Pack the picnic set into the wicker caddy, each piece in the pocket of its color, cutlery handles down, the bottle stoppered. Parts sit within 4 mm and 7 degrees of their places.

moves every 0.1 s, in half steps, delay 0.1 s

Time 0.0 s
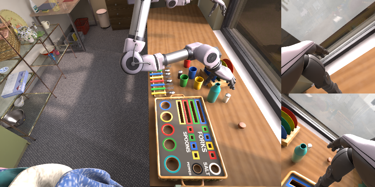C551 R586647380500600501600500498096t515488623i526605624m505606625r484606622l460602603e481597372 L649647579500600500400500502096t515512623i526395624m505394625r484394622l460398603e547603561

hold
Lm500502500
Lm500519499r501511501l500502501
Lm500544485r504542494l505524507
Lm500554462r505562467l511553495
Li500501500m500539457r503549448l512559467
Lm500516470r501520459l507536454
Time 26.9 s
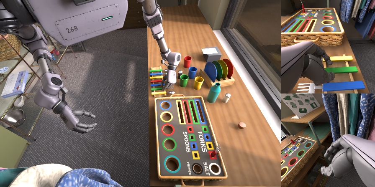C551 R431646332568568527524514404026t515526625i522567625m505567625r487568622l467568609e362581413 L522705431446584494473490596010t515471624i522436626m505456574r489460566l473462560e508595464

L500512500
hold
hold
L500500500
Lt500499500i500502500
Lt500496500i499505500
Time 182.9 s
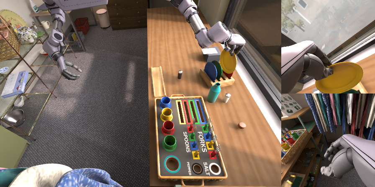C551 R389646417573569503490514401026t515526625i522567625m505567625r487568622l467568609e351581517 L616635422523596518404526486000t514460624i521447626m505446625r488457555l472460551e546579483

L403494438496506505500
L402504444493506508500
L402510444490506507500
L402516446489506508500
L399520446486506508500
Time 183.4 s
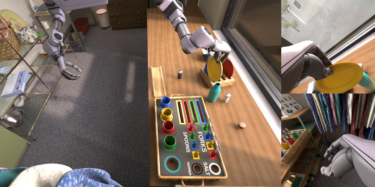C551 R389646417573569503490514401026t515526625i522567625m505567625r487568622l467568609e351581517 L591636406519598511402520490000t514460624i521447626m505446625r488457555l472460551e534594478

L402526446483506508500
L406532446483506508500
L411536442483506508500
L414540440482506506500
L417544437482506503500
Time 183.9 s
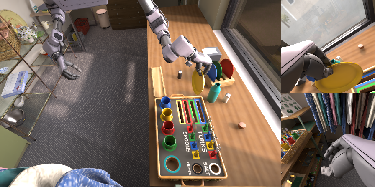C551 R389646417573569502490514401026t515526625i522567625m505567625r487568622l467568609e351581517 L566644391513599495401512493000t514460624i521447626m505446625r488457555l472460551e512609470

L419546436484506502500
L426548436488508501500
L433548438490508500500
L449542453494508499500
L466534468497506500500
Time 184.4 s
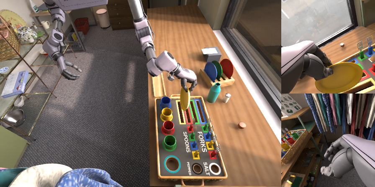C551 R389646417573569502490514401026t515526625i522567625m505567625r487568622l467568609e351581517 L548656375512598485401511498000t514460624i521447626m505446625r488457555l472460551e491615460

L486518485
hold
hold
hold
L501500502
L501504502498500497500
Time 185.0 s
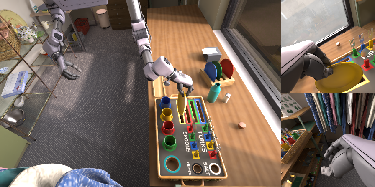C551 R389646417573568503490514401026t515526625i522567625m505567625r487568622l467568609e351581517 L546659373511598485401511499000t514460624i521447626m505446625r488457555l472460551e489616458

L501510502496498491500
L500514500497498490500
L500512500499498488500
L502510499497500490500t505478491l500499500
L500512500498500494500
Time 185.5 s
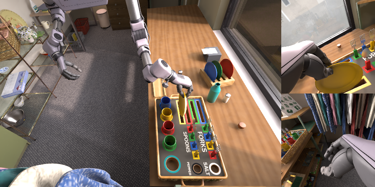C551 R389646417573568503490514401026t515526625i522567625m505567625r487568622l467568609e351581517 L546661373518597483402518498000t514460624i521447626m505446625r488457555l472460551e487616459

L498512501
L500510500
L500512500
L498512501
L497512500
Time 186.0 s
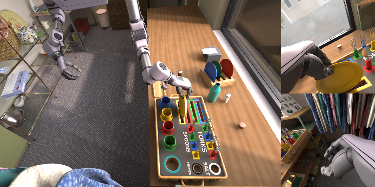C551 R389646417573568503490514401026t515526625i522567625m505567625r487568622l467568609e351581517 L546664373521596482402521498000t515460624i521447626m505446625r488457555l472459551e486616459

L499508498
L500504500
hold
hold
hold
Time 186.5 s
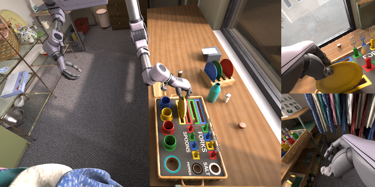C551 R389646417573568503490514401026t515526625i522567625m505567625r487568622l467568609e351581517 L546666373521596482402521498000t515460624i521447626m505446625r488457555l472459551e486616459

L497510500
L497522500
L497534500
L499538498
L500536500
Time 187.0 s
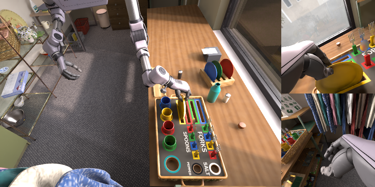C551 R389646417573568503490514401026t515526625i522567625m505567625r487568622l467568609e351581517 L546671373521596482402521498000t515460624i521447626m505446625r488457555l472459551e486616458

L498532501
L501526502
L500522500
hold
L500504500t502483493i499512495m500507496
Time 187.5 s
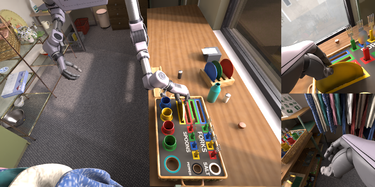C551 R389646417573568503490514401026t515526625i522567625m505567625r487568622l467568609e351581517 L546678373521596482402521498000t515460624i521447626m505446625r488457555l472459551e486616456

Lt501494498i500504499m500503499
L498502501t500501500i500499500m500499500
hold
Lt500501500
Lt500501500i500499500m500499500
Lt500503500i500497500m500497500
Lt500507500i501490500m500493500r500501503l500501502
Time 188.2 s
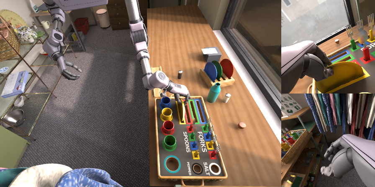C551 R389646417573568503490514401026t515526625i522567625m505567625r487568622l467568609e351581517 L545678373521596482402521498004t515463624i521443626m505443625r488457555l472459551e486616456

Li501494499r500503506l501502505
Lt500503500i500497499m500498500r500502507l501503505
Li500501499r500501506l500502505
Lr500500504l500501504
Lr500500503l500500503
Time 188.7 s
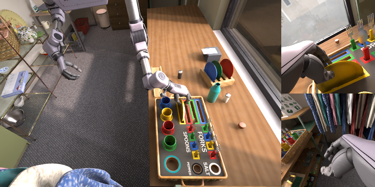C551 R389646417573568503490514401026t515526625i522567625m505567625r487568622l467568609e351581517 L545678373521596482402521498014t515468624i522438625m505439625r489460564l473463558e486616456

hold
L500498500
hold
hold
hold
L496486501
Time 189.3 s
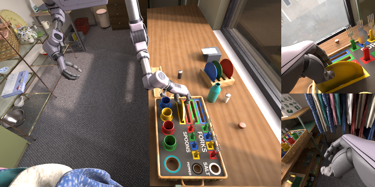C551 R389646417573568503490514401026t515526625i522567625m505567625r487568622l467568609e351581517 L545678373521596482402521498014t515468624i522439625m505439625r489459566l473463559e486616456

L492472499
L490464500
L494462502
L508454507503500500500
L524452512504500502500
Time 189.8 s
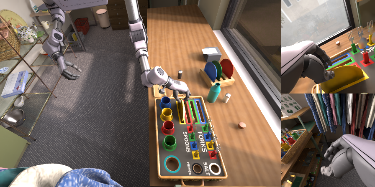C551 R389646417573568503490514401026t515526625i522567625m505567625r487568622l467568609e351581517 L544669374521596483402521498014t515468624i522439625m505439625r489459566l473463559e485616459

L551464527507502502500
L573480540508504504500
L583490547511504504500
L577492542510504503500
L554494532507502502500
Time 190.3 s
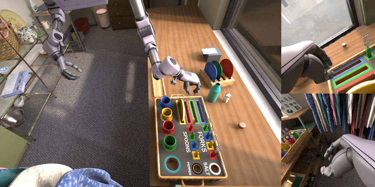C551 R389646417573568503491514401026t515526625i522567625m505567625r487568622l467568609e351581517 L561663383517598489402518502014t515468624i522439625m505439625r489459566l473463559e500614466

L538496524504500502500
L520498513
L508500504501500502500
hold
L499498498
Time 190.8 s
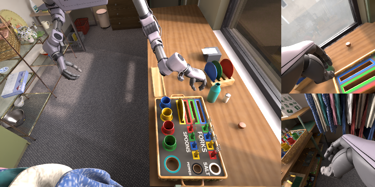C551 R389646417573568503490514401026t515526625i522567625m505567625r487568622l467568609e351581517 L566663386516598491401516503014t515468624i522439625m505439625r489459566l473463559e505612468

hold
B500501502
B502506511
B504515528
B506525545
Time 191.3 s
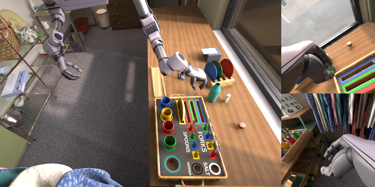C551 R392646416573569505494514401026t515526625i522567625m505567625r487568622l467568609e352581514 L571663391516598491401516499014t515468624i522439625m505439625r489459566l473463559e508612471

B507529552
B507526547
B505517531
hold
hold
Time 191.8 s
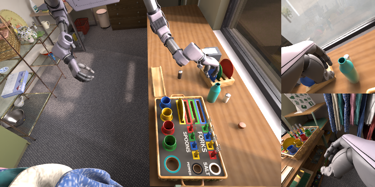C551 R412646412571568515507514401026t515526625i522567625m505567625r487568622l467568609e357581504 L592662411517598494402516486014t515468624i522439625m505439625r489459566l473463559e517612482

L497502499
hold
hold
hold
L516502514
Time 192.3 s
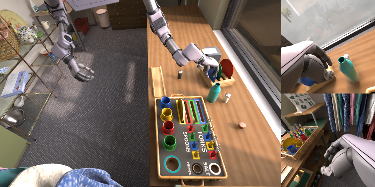C551 R411646412571568515507514401026t515526625i522567625m505567625r487568622l467568609e357581504 L591663411517598494402516486014t515468624i522439625m505439625r489459566l473463559e517612482

L537504528503498501500
L562506549
L575508558504498500500
L583506567505496502500
L587504572505496502500
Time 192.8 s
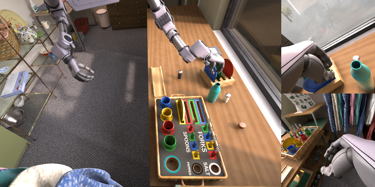C551 R411646412571568515507514401026t515526625i522567625m505567625r487568622l467568609e357581504 L604664421517599497402516485014t515468624i522439625m505439625r489459566l473463559e526608487

L586502574505496502500
L585502575
L583502576504498503500
L582500579504496503500
L578500576503496501500
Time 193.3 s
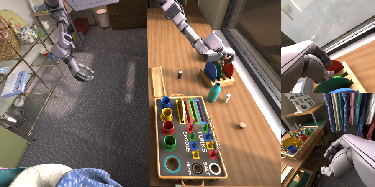C551 R411646412572568515507514401026t515526625i522567625m505567625r487568622l467568609e357581504 L629665443514599501402514483014t515468624i522439625m505439625r489459566l473463559e542596495

L568502570503496501500
L550506557
L534506539500498500500
L516506518500498500500
L505502504
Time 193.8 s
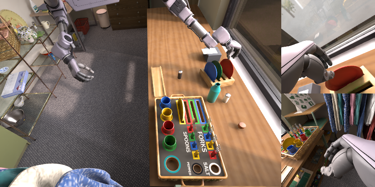C551 R411646412571568515507514401026t515526625i522567625m505567625r487568622l467568609e357581504 L641666456513599502403513481014t515468624i522439625m505439625r489459566l473463559e547592494

hold
hold
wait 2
L499502498
hold
L499502498
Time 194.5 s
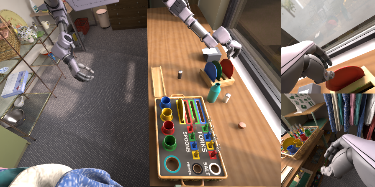C551 R411646412571568515507514401026t515526625i522567625m505567625r487568622l467568609e357581504 L641666456513599502403513480014t515468624i522439625m505439625r489459566l473463559e547592494

hold
hold
hold
L503516501499500503500
L505530502500500504500
L506536499
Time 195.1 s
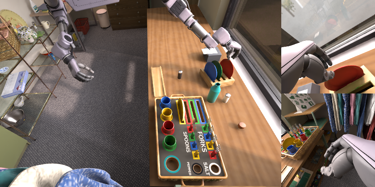C551 R411646412571568515507514401026t515526625i522567625m505567625r487568622l467568609e357581504 L641670456511599502403511480014t515468624i522439625m505439625r489459566l473463559e546593490

L506530499499502503500
L505526502
L506522503500500500500
L505522502
L504520500
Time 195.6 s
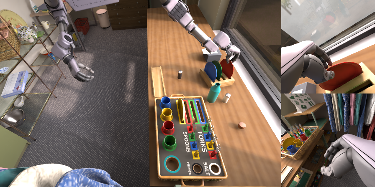C551 R411646412571568514507514401026t515526625i522567625m505567625r487568622l467568609e357581504 L642676456510599502402510481014t515468624i522439625m505439625r489459566l473463559e546595481

L504512498
hold
hold
hold
Lt500496500i500503500m500503500
Lt500495500i500504500m500505500
